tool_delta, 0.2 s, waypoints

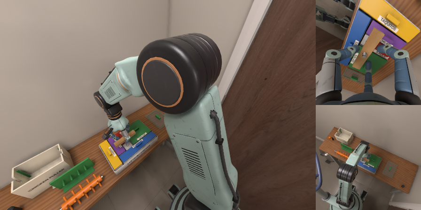R -181 506 336, 7 100 -5, -70 8 71, 47, tips 0 -32 147, 27 16 147, -27 16 147. Base. Head -45 40. Camera 635, 0 65 76, 100 0 0

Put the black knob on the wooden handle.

R496498484500500499501t500499500i500501500m500500500 B500500500
